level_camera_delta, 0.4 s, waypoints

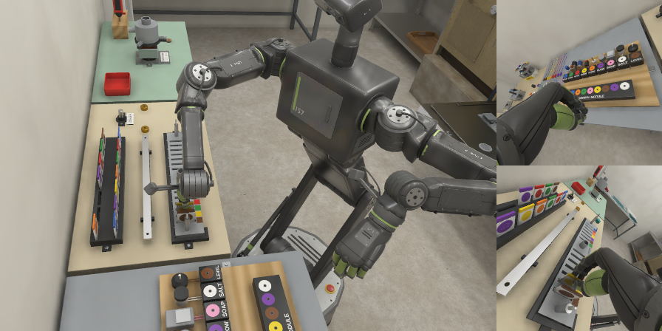R -101 871 780, -1 100 5, -20 -5 98, 1, tips 14 39 125, 24 55 125, 7 54 126, -10 42 58, -22 41 53. L 275 741 501, -1 100 0, 75 1 66, 0, tips 15 -42 124, 24 -50 125, 6 -50 125, -10 -42 60, -22 -40 55. Base. Camera 947, 6 67 74, 100 -9 0

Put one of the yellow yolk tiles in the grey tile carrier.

R500506500484500497499t500503499i499499500m500498499r500498504l500498504 L500500501t500498499i499501500m500501499r500500500l500500500 B500500500
